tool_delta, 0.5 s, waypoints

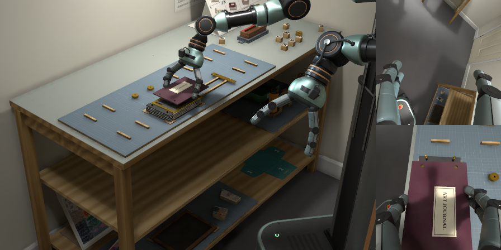R -17 934 1728, -36 84 -42, -80 -5 59, 105, tips 0 -64 146, 12 55 147, -12 62 146. L 235 727 1120, -49 77 -40, -87 -40 30, 126, tips 0 75 145, 12 -74 147, -12 -74 147. Base. Camera 1008, 1 53 85, 100 -1 0

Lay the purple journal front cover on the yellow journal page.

R506500505500500500485t500518502i500488500m500481502 L500500499500500500500 B500500500
